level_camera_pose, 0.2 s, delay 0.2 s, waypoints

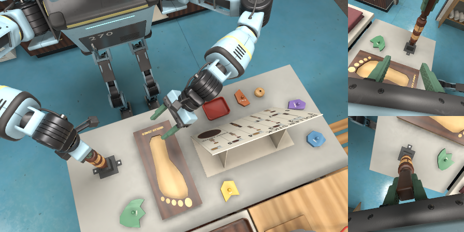R -287 760 179, 0 100 1, 80 0 -60, 25. L -46 749 258, -67 64 -37, -49 0 87, 66. Base. Camera 1052, 0 93 37, 100 0 0
R428690295500600501580500440025 L488687315433564463451500587066 B500500500

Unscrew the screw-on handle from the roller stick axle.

R428690295500600501594500466015
